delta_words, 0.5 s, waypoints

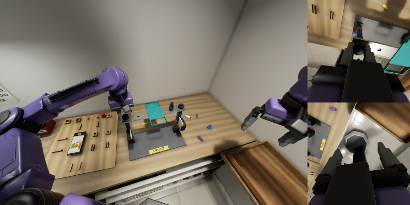R 363 328 198, 0 100 0, 84 0 -55, 94. L -140 419 348, 0 100 0, 95 0 32, 31. Base. Camera 684, 0 69 73, 100 0 0

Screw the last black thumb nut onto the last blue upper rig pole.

R left 1 away 1 tipaway 0 L left 1 down 2 away 1 cw 12 close 30 B500500500
